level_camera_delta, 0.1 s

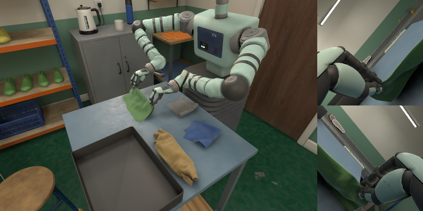R -142 514 865, -48 83 -29, -67 -56 -49, 0, tips 13 31 105, 18 42 105, 2 41 106. L -36 514 694, -48 83 -29, 74 55 37, 0, tips 13 -31 105, 18 -39 104, 7 -42 106. Base. Camera 576, -1 60 80, 100 1 0

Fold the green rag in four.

R488477493506500490501t504529486i497482490m503490495 L489477493505500491500t503470485i497516491m497510494 B500500500
